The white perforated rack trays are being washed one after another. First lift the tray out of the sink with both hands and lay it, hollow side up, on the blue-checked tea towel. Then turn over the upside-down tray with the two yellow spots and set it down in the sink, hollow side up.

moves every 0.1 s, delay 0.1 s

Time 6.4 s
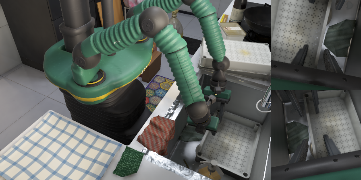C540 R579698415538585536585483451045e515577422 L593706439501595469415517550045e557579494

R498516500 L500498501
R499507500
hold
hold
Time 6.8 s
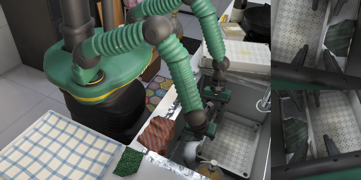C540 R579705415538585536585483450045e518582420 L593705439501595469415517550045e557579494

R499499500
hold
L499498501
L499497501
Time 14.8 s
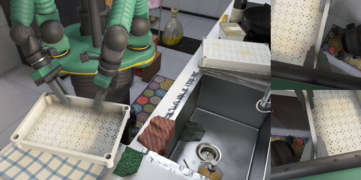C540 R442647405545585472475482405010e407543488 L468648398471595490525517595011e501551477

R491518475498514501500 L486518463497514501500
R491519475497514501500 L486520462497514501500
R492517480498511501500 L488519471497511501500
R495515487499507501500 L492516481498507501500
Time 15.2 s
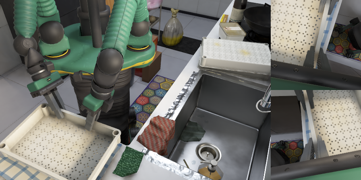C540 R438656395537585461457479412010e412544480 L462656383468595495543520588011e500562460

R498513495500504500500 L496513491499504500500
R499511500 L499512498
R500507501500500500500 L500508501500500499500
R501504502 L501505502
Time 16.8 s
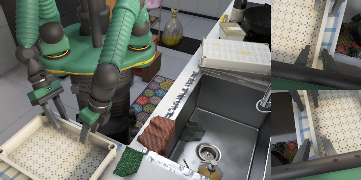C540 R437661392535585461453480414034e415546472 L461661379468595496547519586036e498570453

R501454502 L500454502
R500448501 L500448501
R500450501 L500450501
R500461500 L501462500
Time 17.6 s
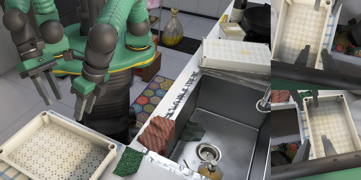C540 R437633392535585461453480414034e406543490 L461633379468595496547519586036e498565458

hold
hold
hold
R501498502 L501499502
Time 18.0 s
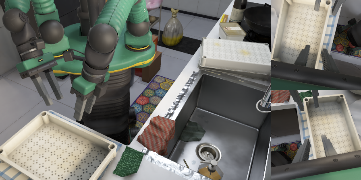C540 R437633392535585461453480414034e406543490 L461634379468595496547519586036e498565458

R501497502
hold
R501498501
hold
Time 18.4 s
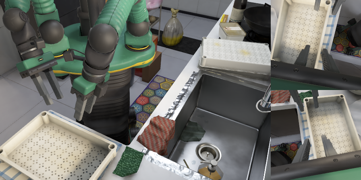C540 R437632392535585461453480414034e405543491 L461634379468595496547519586036e498565458

hold
B500500502
B501500508
B501499516
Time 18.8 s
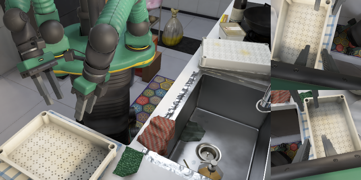C540 R438632392535585461453480414034e406543490 L462634379468595496547519586036e498565458

B502499524
B503499532
B503499540
B503498548
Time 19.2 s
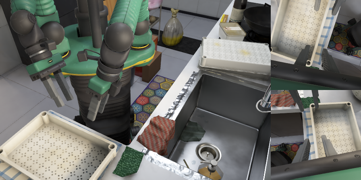C540 R448632390539585464461480410034e407543486 L473634379469595493539519590036e502565461

B504498554
B505498560
B505498566
B506497571
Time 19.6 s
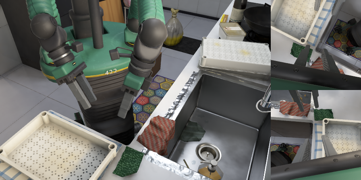C540 R470632389544585471477480405034e413543477 L496634382470595488523519595036e511565467

B506497574
B506497577
B506498580
B507498581
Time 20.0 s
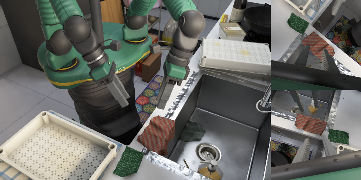C540 R498632393550585482500480402034e423543466 L526634393474595481500519598036e520564479

B507497581
B506497580
B506497578
B506497576
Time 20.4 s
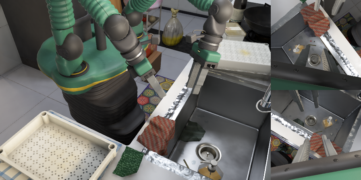C540 R527633405552585495524480405034e436543457 L554634411479595475476519595036e527564493

B506498573
B505498569
B505498564
B505498559
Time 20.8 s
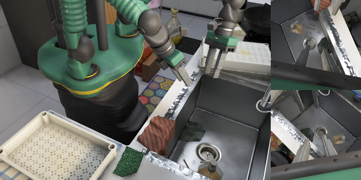C540 R550633421552585507544480413034e450543452 L575634433485595471456519588036e530564508

B504498553
B503498545
B503499538
B503499530
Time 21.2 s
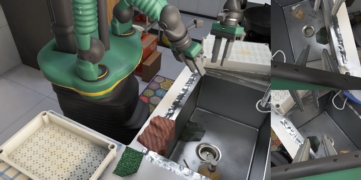C540 R563632436551585515557480420034e460543450 L586634451490595469443519580036e530564519

B502499522
B501499514
hold
hold
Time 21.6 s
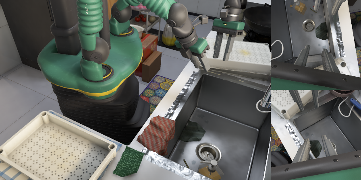C540 R568632442550585518562480424034e465543450 L589634459491595469438519576036e530564523

hold
hold
hold
R502499501499499498535 L498498501497500499534
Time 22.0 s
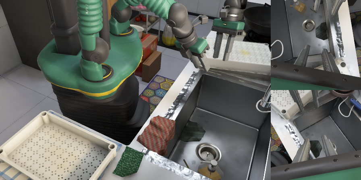C540 R568632441550585518562480424034e465543450 L589634458491595469438519576036e530565523

R507500501498497496500 L497498501494499499500
R513502503497495492500 L495498501489499498500
R518503504496493489500 L494498501484498497500
R520504503495491488500 L492497501482497496500
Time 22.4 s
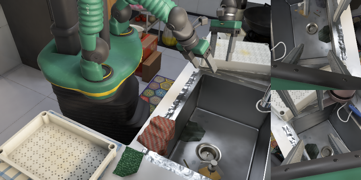C540 R572634442555581518564472428069e466543450 L588634458494591458438530573070e528561527

R522504502494490487500 L491496501481496495500
R523504502494490485500 L491495501481496495500
R524504502494491485500 L492494502481496495500
R525504501494491484500 L492494502482495494500
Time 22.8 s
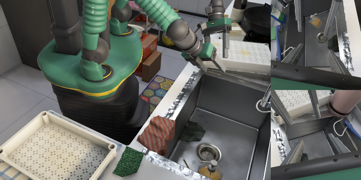C540 R582636443567571521566455440069e474543451 L585633458503576435437552558070e520553538

R525504502493490484500 L491495503483494494500
R525504502493489484500 L491496503484494493500
R526503502494489483500 L492496503485494492500
R526503503494490483500 L493498503486494491500
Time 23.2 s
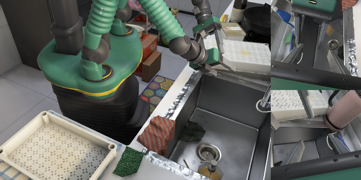C540 R593639444578558526562436456069e486546452 L581631459517557419440570537070e514549546

R525504504493490483500 L493500504488494491500
R525505506493489483500 L494502505490493490500
R524505508494489483500 L495503505491493488500
R523505509494490484500 L496507505492493487500
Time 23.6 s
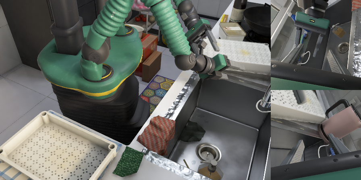C540 R604642446585541534551419472069e502553452 L579632461532540414448583519070e512548549

R523505511494490484500 L497510506494494487500
R523506513494489484500e535531499 L497512507495494486500
R522507514494489484500 L498514507496494484500
R522507515494489484500 L498518507498495484500
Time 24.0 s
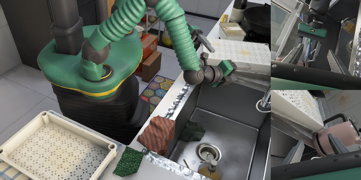C540 R614645451586525545534407487069e516564451 L577637463546524414464593507070e518551548

R521507516494490484500 L498520508499495484500
R520507517494490484500 L498521507499496483500
R518506516494491486500 L499520507500497484500
R513505512496493490500 L499515505500498488500
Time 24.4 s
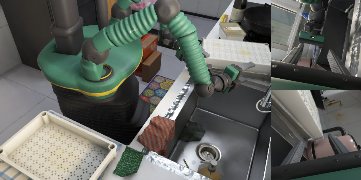C540 R623649457582510556513401499069e528578450 L577646466556511418487599504070e534562544

R507503509498496493500 L498509503500499492500
R502500504499498496500 L498504502500499496500
R499498501
hold
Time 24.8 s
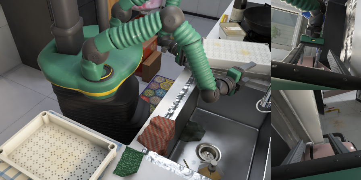C540 R627650460579505561504400503069e532586449 L577650468558505419497600504070e542571542

hold
hold
hold
R500499500
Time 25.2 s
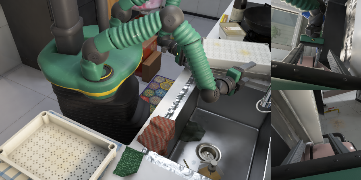C540 R626650460579505560504400503069e532586449 L577650468558505419497600504070e543571542

R500498500 L499498500
hold
R499498500
hold
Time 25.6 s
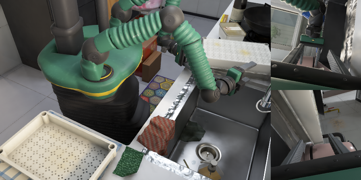C540 R627650460579505560504400503069e532586449 L577650468558505419497600504070e542571542

hold
R500499503500500500490 L501499503500500500490
R501499507 L503499506
R502499514 L506500511
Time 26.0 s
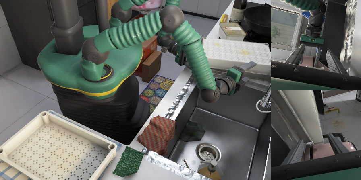C540 R627650461579505561504400503061e532586449 L577650468558505419497600504060e542571542

R503500519 L509500516
R503500522e502502513 L510500518
R503500521 L510500517
R503500516 L507500514
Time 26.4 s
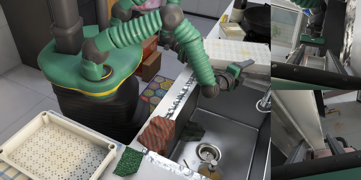C540 R628651469579505561504400503059e532586453 L581651475558505419497600504060e543571546

R501499510 L504500509
R500499504 L502499504
hold
hold
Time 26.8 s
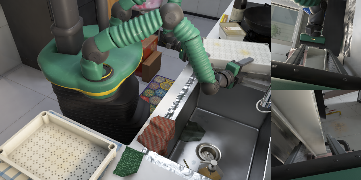C540 R629651473579505560504400503059e532586455 L583651478558505419497600504060e543571549

R499498500500500500460 L499498499499500500460
R499498500500500500460 L499498500499500500460
R499498500500500500460 L499499500500500500460
R499498500500499499460 L499499500501500500460
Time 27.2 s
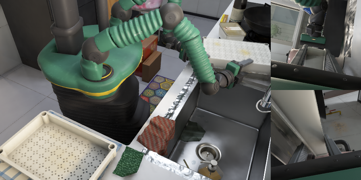C540 R629651473580505560504400503046e532586455 L584651478558504419497600503046e543571549

R499498500499499500490 L499501500501500500490
R498498500499500501490 L499501500502500501490
R498498500499500501490 L499501500502500501490
hold
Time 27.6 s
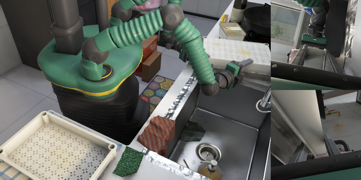C540 R629651473580504561503400503045e533587455 L583651478558503419498600502046e544572549

R499498500
L499500500
hold
hold
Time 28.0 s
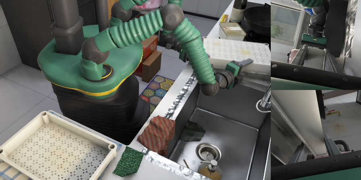C540 R629651473579504561503400503045e533587455 L583651478558503419498600502046e544572549

hold
hold
R498498500
hold
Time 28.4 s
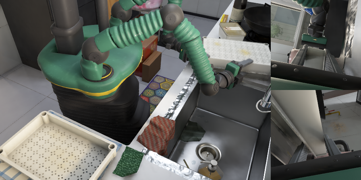C540 R629651473579504561503400503045e533587455 L583651478558503419498600502046e544572549

hold
Re498497493
Re496493479
Re494492469
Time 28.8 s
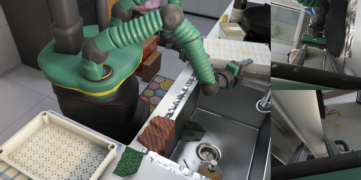C540 R629651473580504560503400503045e532586454 L583651478558503419498600502046e544572549

Re493494465
Re492497464 L499501500
Re492499465
Re491501465
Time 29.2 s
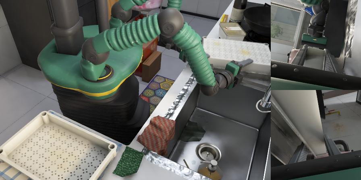C540 R629651473580504560503400503045e530585440 L583651478558503419498600502046e544572549

Re491504465
Re490507465
Re489510465
Re489513466
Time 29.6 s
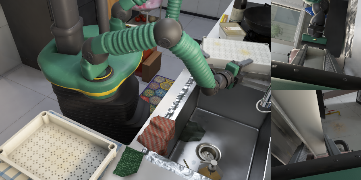C540 R629651473580504560503400503045e527587425 L583651478558502418498600502046e544572549

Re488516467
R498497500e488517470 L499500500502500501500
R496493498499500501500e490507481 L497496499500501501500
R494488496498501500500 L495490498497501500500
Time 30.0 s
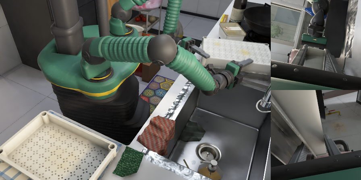C540 R629651472580504560503400503045e522594411 L583651478558502418498600501046e544572549

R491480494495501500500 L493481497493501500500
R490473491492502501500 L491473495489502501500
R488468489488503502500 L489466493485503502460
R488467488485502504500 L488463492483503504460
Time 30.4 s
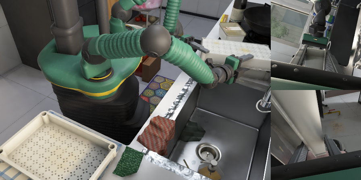C540 R626642469581510558503401512047e516585409 L580642476556492417497599488048e544571550

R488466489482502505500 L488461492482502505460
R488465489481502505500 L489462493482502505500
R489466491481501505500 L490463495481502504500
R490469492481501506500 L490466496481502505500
